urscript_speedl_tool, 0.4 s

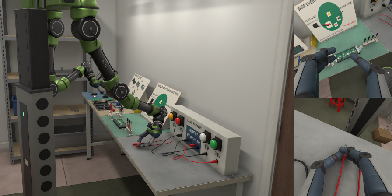R -19 671 1673, -70 64 -32, -62 -32 71, 0, tips 0 -6 143, 12 -1 143, -12 13 147. L -266 442 2079, 74 65 18, -5 32 -95, 35, tips 0 27 146, 12 -26 146, -12 -26 146. Base. Camera 692, 1 22 97, 100 -3 0

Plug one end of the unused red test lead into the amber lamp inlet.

speedl(in_tool([0.004, 0.028, -0.070, -0.52, -0.59, 0.41]), a=5) # right
rq_move(255) # right
set_thumb([0.000, -0.027, 0.017]) # right
set_index([0.000, 0.022, 0.010]) # right
set_middle([0.000, 0.017, 0.011]) # right
speedl(in_tool([0.000, 0.000, 0.000, 0.00, 0.00, 0.00]), a=5) # left
rq_move(183) # left
set_thumb([0.000, 0.000, 0.000]) # left
set_index([0.000, 0.000, 0.000]) # left
set_middle([0.000, 0.000, 0.000]) # left
set_base([0.000, 0.000, 0.000])
